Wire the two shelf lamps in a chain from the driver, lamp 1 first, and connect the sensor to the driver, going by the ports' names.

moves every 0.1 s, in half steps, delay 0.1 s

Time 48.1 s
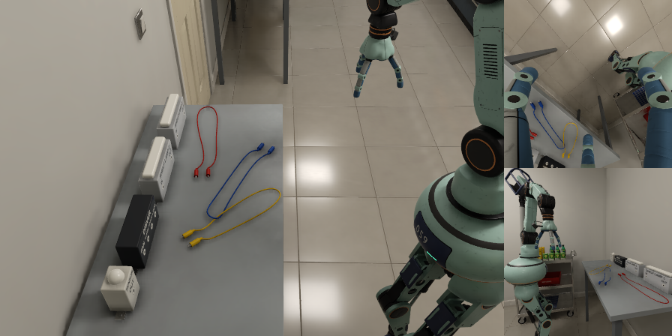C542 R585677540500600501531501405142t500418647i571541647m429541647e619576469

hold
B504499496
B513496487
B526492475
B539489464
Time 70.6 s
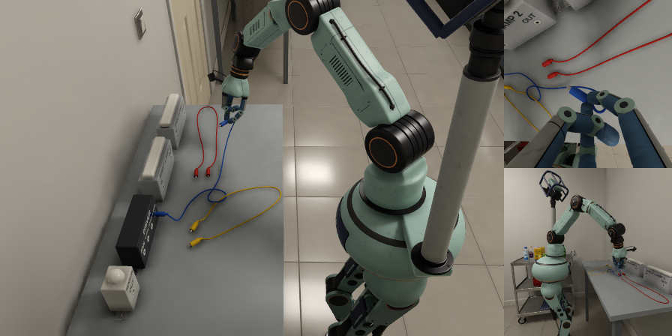C542 R471716551468593481580537547015t500528603i509502646m491503647e533606507

R466526504501574502500
R463526503501570502500
R459528504502564499500
R450532505502546499500
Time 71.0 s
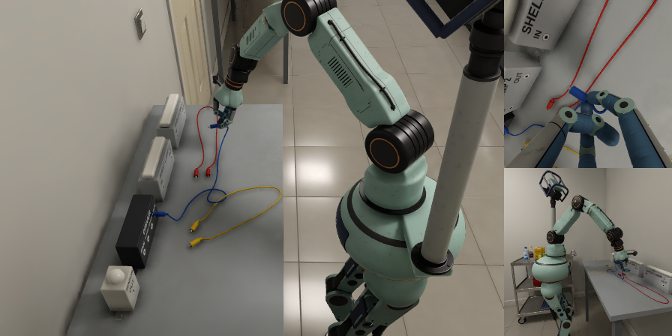C542 R463722552463593500593537500015t500528602i509502646m491503647e529607503

R440534508500530500500
R428538508500516500500
R421540506
R432534503
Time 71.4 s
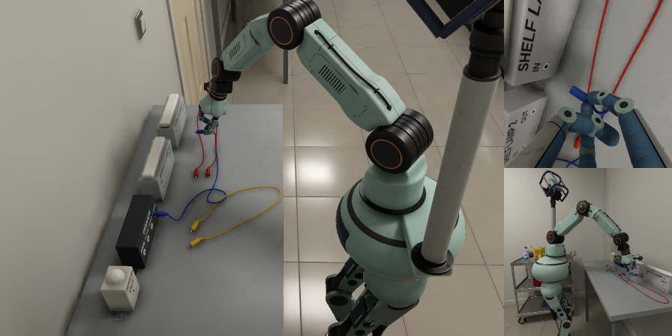C542 R448730554464593505592536487015t500528602i509502646m491503647e520617504

R448524502
R471512500
R491504501
hold
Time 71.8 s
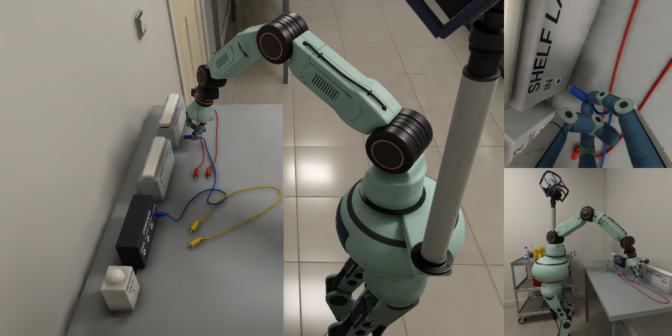C542 R441733554464593505592537487015t500528603i509502646m491503647e516624505

hold
R493498500500500507500
R485498503500500514500
R485500503
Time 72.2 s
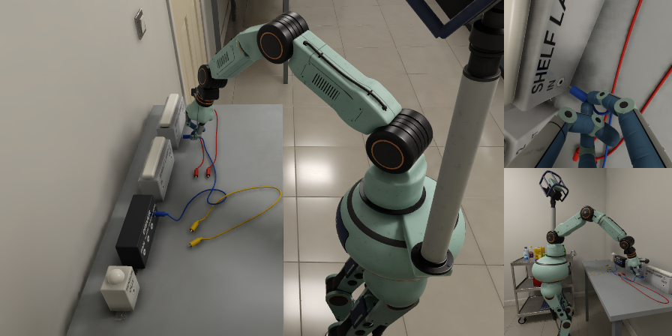C542 R439733554460592505591540487015t500528602i509502646m491503647e516623505

R487500502
R488500501
R488500501501500502500
R487498499500500507500
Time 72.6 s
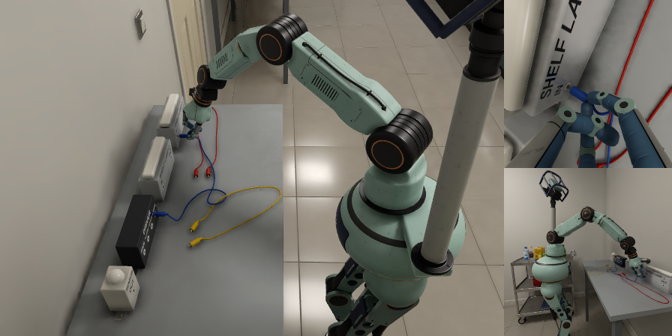C542 R437733555458591505590542487015t500528603i509503646m491504647e516625505

R487496499502500513500
R487496502501500516500
R487496502500500514500
R485498503501500512500
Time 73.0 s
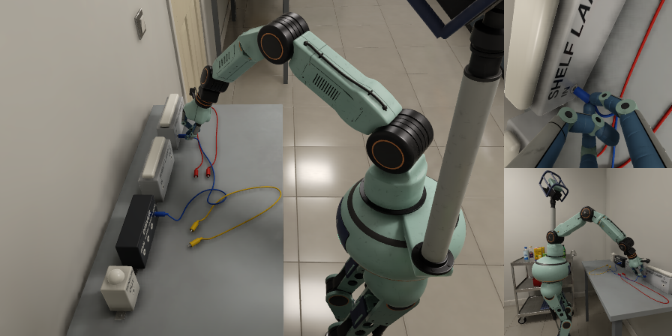C542 R435732555449586506585551488018t500528602i508507647m491508648e517624505

R482498502501500509500
R481498501
R481496501
R483498500
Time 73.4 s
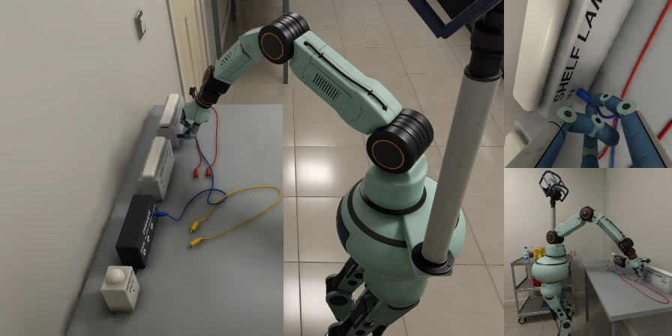C542 R433732555447584506583554488021t500528602i508510647m491512648e517624506

hold
hold
hold
R494502499
R502506499
